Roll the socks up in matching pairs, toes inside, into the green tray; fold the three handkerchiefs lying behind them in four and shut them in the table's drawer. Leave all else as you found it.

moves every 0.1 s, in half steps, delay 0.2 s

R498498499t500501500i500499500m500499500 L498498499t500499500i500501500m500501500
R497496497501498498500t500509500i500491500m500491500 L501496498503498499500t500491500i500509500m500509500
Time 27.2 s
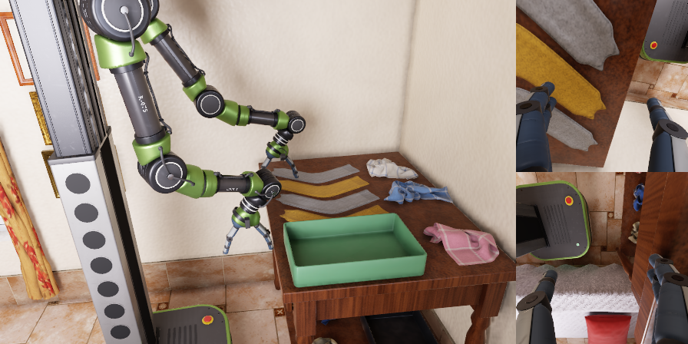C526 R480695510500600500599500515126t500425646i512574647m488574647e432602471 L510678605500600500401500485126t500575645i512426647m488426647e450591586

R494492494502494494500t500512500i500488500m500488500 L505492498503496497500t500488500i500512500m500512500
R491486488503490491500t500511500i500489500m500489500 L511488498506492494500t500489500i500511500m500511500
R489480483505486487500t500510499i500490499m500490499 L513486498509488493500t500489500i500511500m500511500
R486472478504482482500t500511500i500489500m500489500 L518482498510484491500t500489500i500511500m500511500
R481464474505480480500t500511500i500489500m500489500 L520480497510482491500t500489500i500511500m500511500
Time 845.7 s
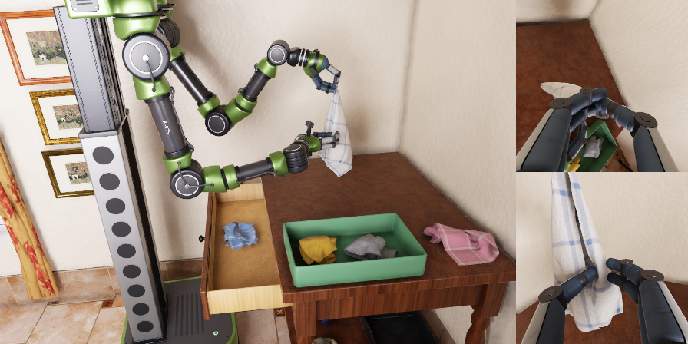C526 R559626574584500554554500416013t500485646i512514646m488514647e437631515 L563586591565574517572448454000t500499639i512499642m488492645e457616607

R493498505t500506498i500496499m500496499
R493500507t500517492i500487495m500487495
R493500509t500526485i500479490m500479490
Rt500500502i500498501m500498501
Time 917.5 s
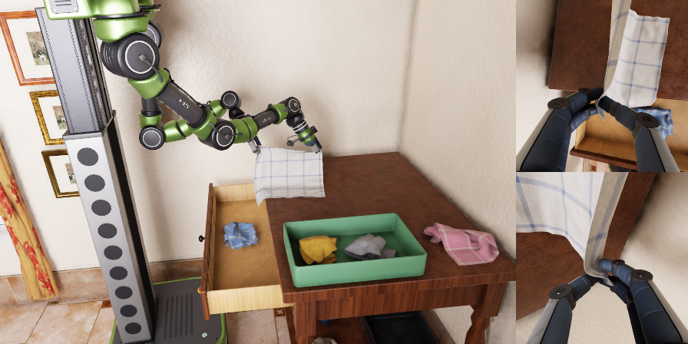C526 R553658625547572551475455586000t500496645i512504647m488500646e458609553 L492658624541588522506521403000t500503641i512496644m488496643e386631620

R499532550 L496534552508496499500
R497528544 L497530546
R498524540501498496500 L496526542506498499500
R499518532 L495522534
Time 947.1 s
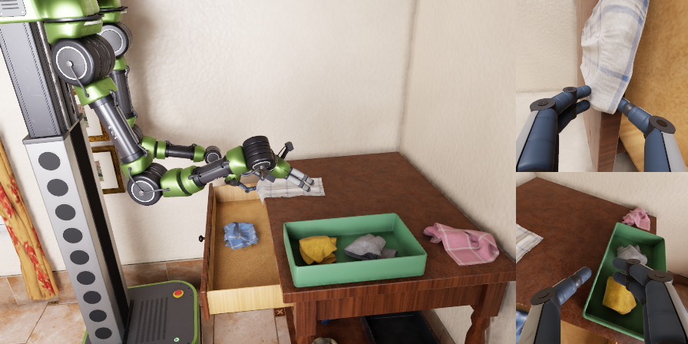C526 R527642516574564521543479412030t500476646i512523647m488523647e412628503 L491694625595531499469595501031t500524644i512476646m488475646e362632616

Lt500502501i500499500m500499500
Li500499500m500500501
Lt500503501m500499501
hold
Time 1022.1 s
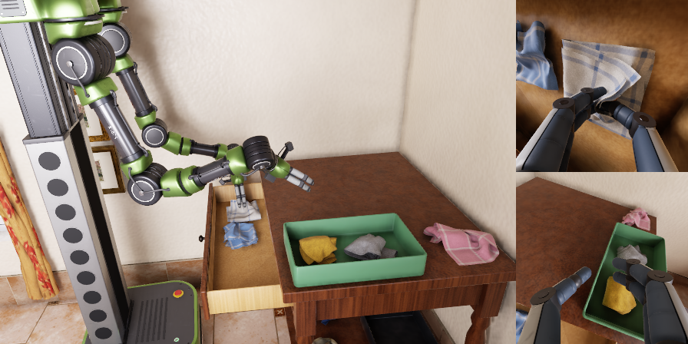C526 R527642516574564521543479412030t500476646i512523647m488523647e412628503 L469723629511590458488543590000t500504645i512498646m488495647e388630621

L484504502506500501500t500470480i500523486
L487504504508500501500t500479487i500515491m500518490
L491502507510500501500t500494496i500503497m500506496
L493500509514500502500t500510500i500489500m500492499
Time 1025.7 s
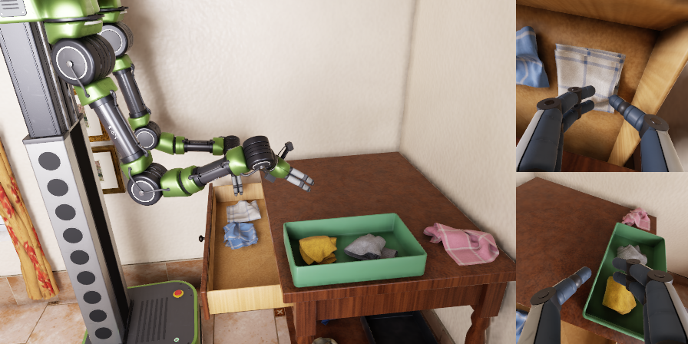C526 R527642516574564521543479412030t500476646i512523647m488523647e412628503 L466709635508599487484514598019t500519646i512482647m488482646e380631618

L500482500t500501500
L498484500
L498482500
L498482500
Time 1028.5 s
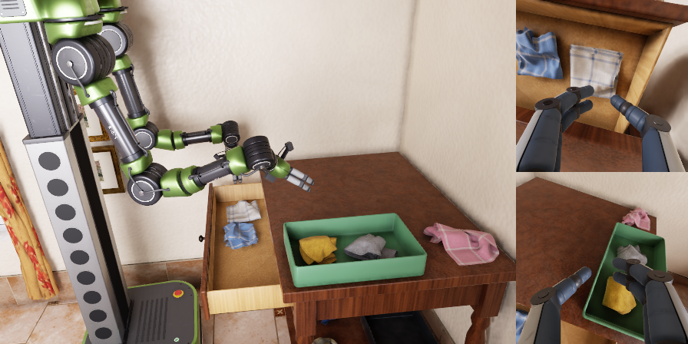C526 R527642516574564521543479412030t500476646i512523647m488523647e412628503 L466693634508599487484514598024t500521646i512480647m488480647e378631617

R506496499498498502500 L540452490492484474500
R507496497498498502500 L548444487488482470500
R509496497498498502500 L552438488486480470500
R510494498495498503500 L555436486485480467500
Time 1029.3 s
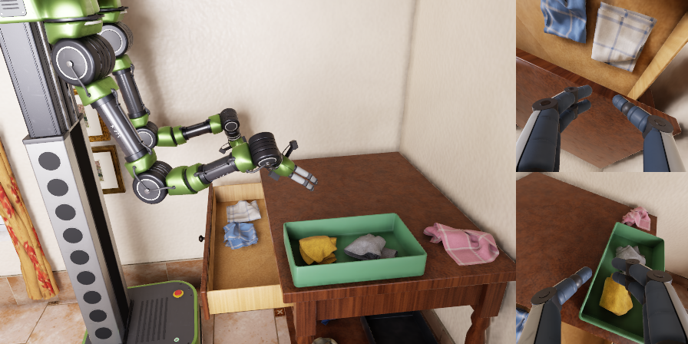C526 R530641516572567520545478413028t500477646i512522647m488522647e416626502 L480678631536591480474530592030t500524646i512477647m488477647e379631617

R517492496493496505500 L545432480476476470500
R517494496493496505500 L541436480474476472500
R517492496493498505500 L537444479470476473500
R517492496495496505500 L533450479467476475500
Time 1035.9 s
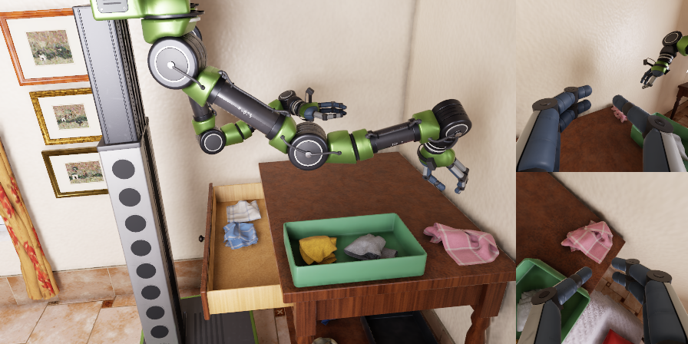C526 R626634486549587508567468433028t500477646i512522647m488522647e525594478 L569608584590498456456508410030t500524646i512477647m488477647e447631598

hold
hold
hold
hold
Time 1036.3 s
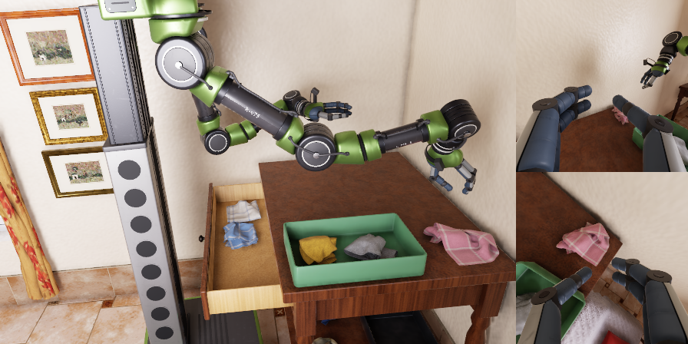C526 R629633485549587508567468433028t500477646i512522647m488522647e528594477 L572608583590498456456508410030t500524646i512477647m488477647e450631597

hold
hold
hold
hold
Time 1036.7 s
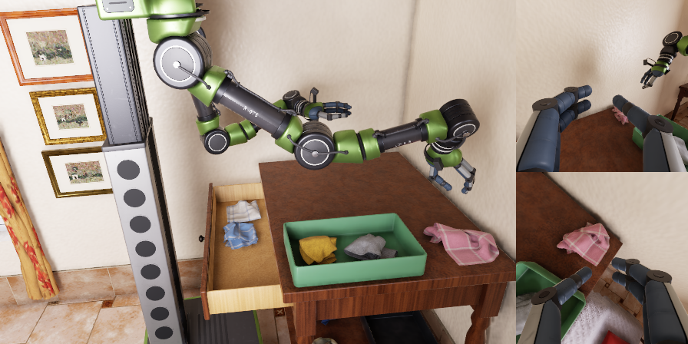C526 R629633485549587508567468433028t500477646i512522647m488522647e528593477 L572608583590498456456508410030t500524646i512477647m488477647e450631597

R510492503497500495500t500501500i500499500m500499500
R523490506495500491500t500509497i500493498m500493498
R541484510492500487500t500504500i500497500m500496500
R551482514490500484500t500508497i500494498m500493498
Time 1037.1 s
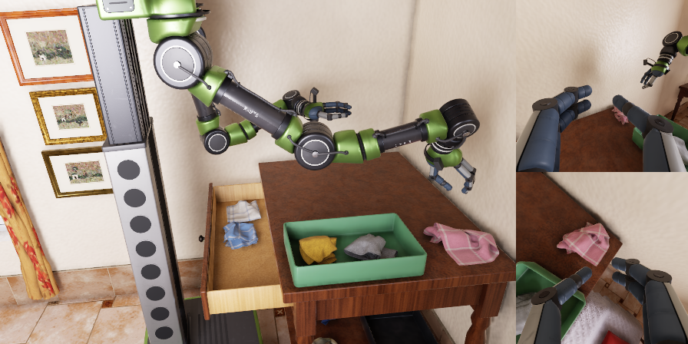C526 R629633485549587508567468433028t500477646i512522647m488522647e528593477 L571608583590498456456508410030t500524646i512477647m488477647e450631597

R556478515489500482500t500516494i500487496m500487496
R558474515489500480500t500498501i500500501m500501501
R559476513487500480500
R558476515487500480500
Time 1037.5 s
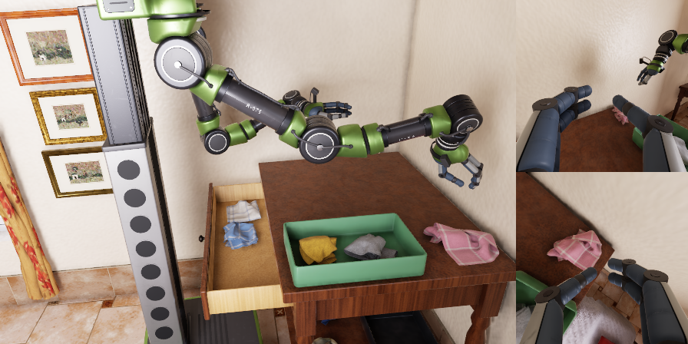C526 R637631487556583504564460435010t500487643i512514645m488513645e531589478 L572608583590498456456508410030t500524646i512477647m488477647e450631597

R554478514489500482500
R547482511490500484500
R531486507m500501500
hold
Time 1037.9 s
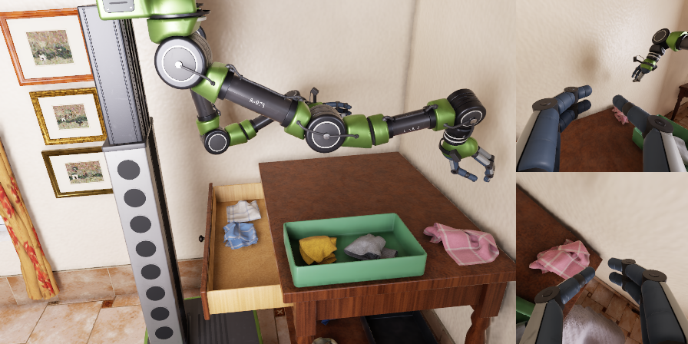C526 R646628489564577498560449438019t500481645i512517647m488517647e535583481 L572608583590498456456508410030t500524646i512477647m488477647e450631597

L498498500
hold
R496496501
hold
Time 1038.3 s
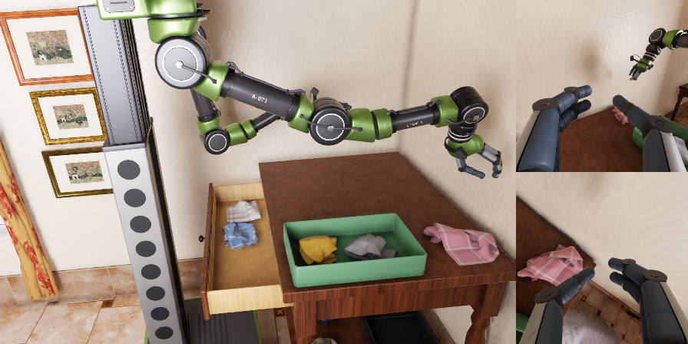C526 R651626490567574496557445439020t500481645i512517647m488518647e537580482 L572608583590498456456508410030t500524646i512477647m488477647e450631597

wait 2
R496504499 L498504500
R496512499e502510500 L498514500e504514501
R496526499e502524500 L498526500e504528501
R496540499e502538500 L498540500e504544501
R498552500e502546500 L498550500e504552501
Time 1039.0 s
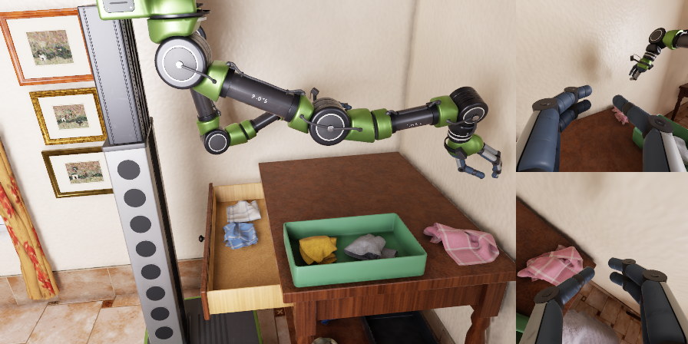C526 R651627490567574496557445439020t500481645i512517647m488518647e537580482 L572608583590498456456508410030t500524646i512477647m488477647e450631597

R498562502e502552500 L498564502e502556500
R498566502e502554500 L498568502e500558500
R496562501e502554500 L496566501e502558500
R496560499e502554500 L496560499e502558500
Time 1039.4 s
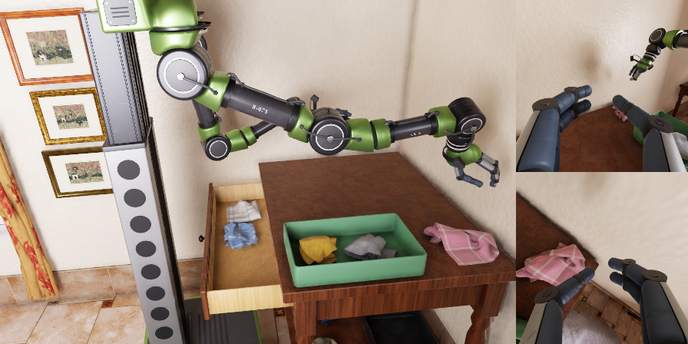C526 R651634490567574496557445439020t500481645i512517647m488518647e537587482 L572616583590498456456508410030t500524646i512477647m488477647e450638597

R496556499e502554500 L498558500e504558501
R498558500e504554501 L498558500e504558501
R498558500e504554501 L498558500e504560501
R498558500e504554501 L498560500e504560501
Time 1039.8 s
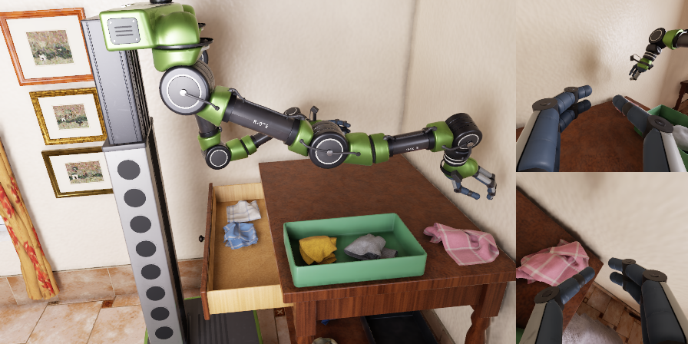C526 R651644490567574496557445439020t500481645i512517647m488518647e537597482 L572626583590498456456508410030t500524646i512477647m488477647e450647597

R496558499e502556500 L498560500e504560501
R496556499e502556500 L498558500e504560501
R496560501e502556500 L498560500e504560501
R498560502e502556500 L498560500e504560501
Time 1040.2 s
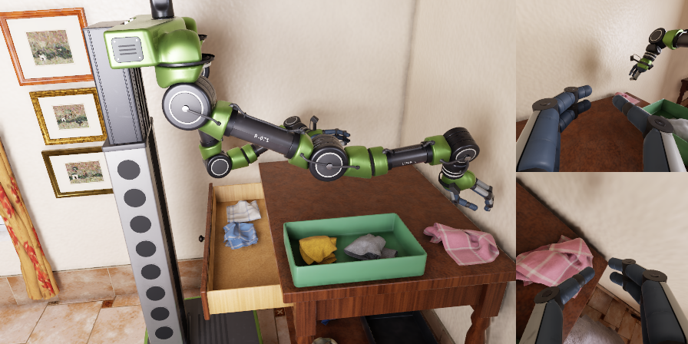C526 R651654490567574496557445439020t500481645i512517647m488518647e537606482 L572635583590498456456508410030t500524646i512477647m488477647e450657597

R498558502e502556500 L498558502e504560501
R498558500e502556500 L498560502e504560501
R496558499e502556500 L498558502e504560501
R496558499e502556500 L498558500e504560501
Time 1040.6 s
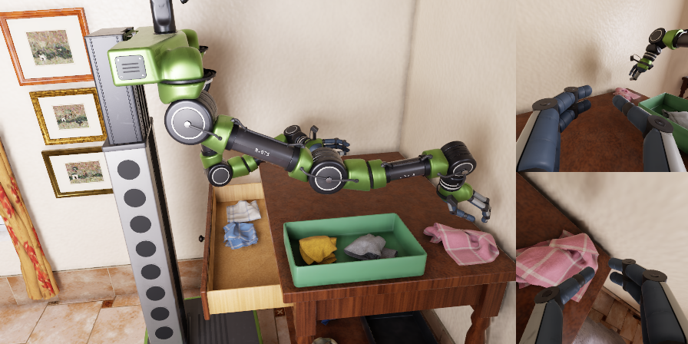C526 R651663490567574496557445439020t500481645i512517647m488518647e537615482 L572645583590498456456508410030t500524646i512477647m488477647e450666597

R496558499e502556500 L498558500e504560501
R498558500e502556500 L498558500e504560501
R498554500e502556500 L498556500e504560501
R498544502e504554501 L498546500e506560501
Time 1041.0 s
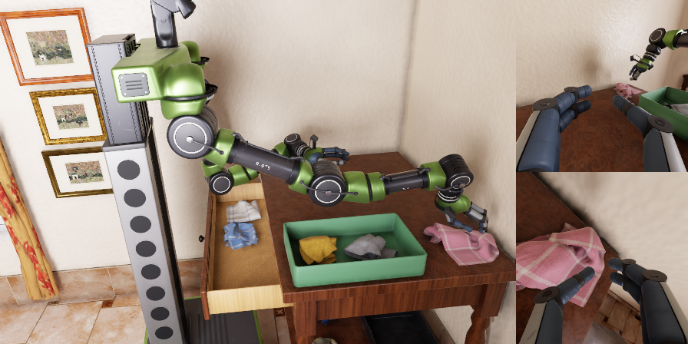C526 R651673490567574496557445439020t500481645i512517647m488518647e537625482 L572654583590498456456508410030t500524646i512477647m488477647e450676597

R498532502e502542500 L498534500e506546501
R498518502
hold
R496502499
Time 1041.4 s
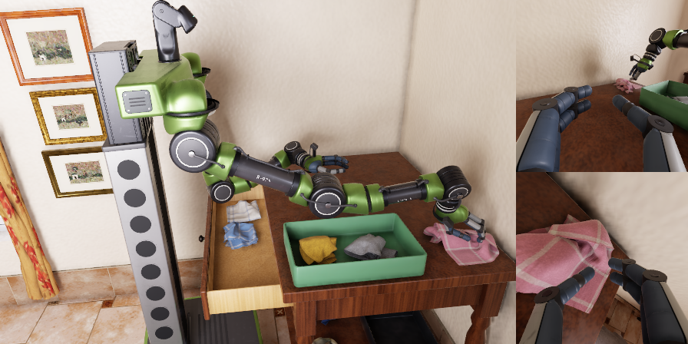C526 R651680490567574496557445439020t500481645i512517647m488518647e537634482 L572662583590498456456508410030t500524646i512477647m488477647e450685597

hold
hold
R496502499
R496506499
R496510499500502500500
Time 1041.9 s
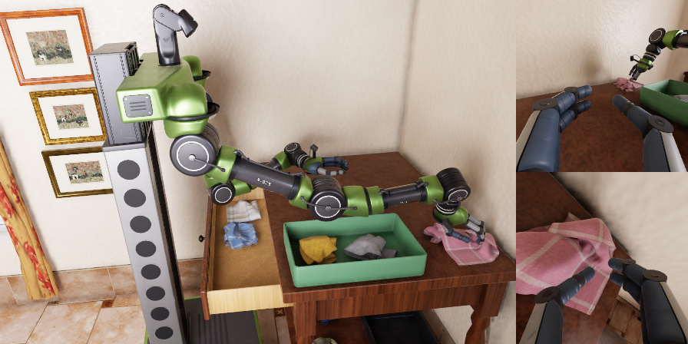C526 R651682490567574496557445439020t500481645i512517647m488518647e537635482 L572663583590498456456508410030t500524646i512477647m488477647e450686597

R496512499
R496514499
R496514499
R496514499
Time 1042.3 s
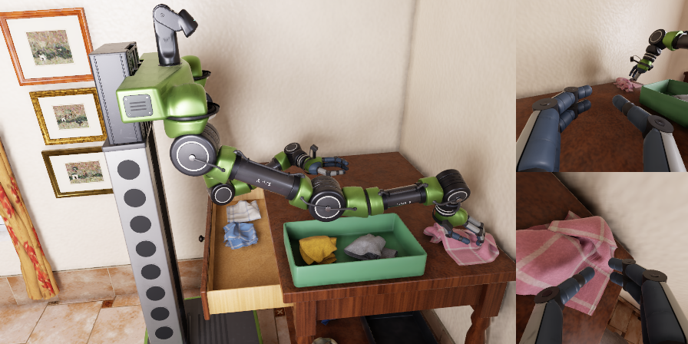C526 R651683490567574496557445439020t500481645i512517647m488518647e537636482 L572663583590498456456508410030t500524646i512477647m488477647e450686597

R496514499
R496514499
R496514499
R496514499
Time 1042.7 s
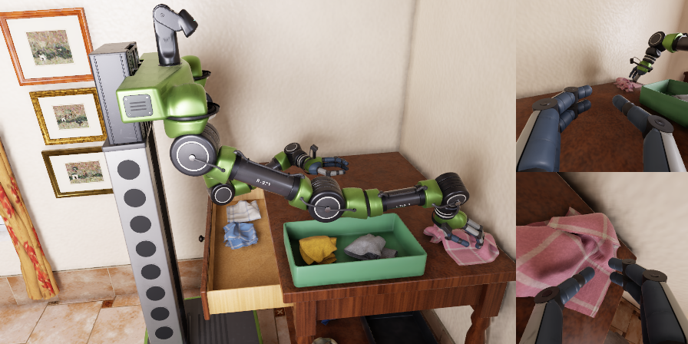C526 R650685490567574496557445439020t500481645i512517647m488518647e536636482 L572663583590498456456508410030t500524646i512477647m488477647e450686597

R496514499
R496514499
R496512499
R496512499
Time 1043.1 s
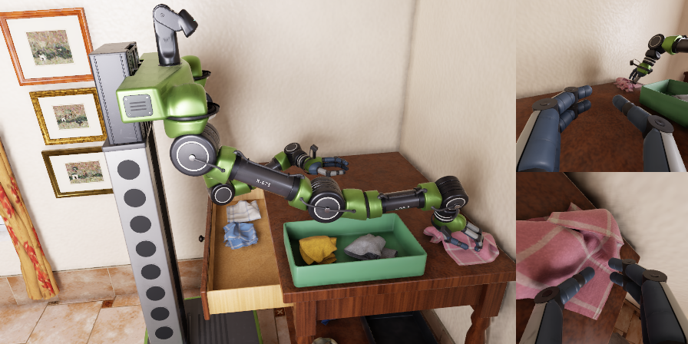C526 R650688490567574496557445439020t500481645i512517647m488518647e536636482 L572663583590498456456508410030t500524646i512477647m488477647e450686597

R498510500
R498510500
R498498500
hold
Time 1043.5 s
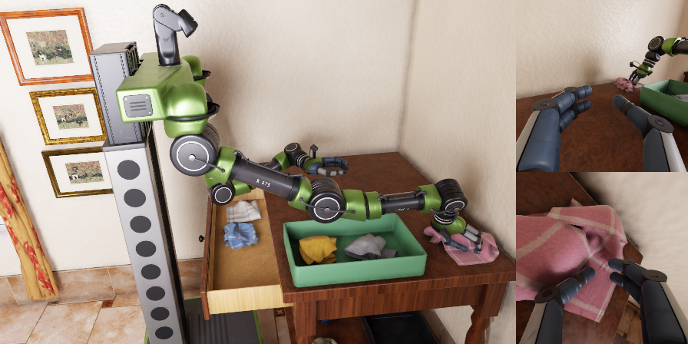C526 R650690489567574496557445439019t500482645i512517647m488518647e536637482 L572663583590498456456508410030t500524646i512477647m488477647e450686597

Rt500497501
hold
Rt500497501
hold
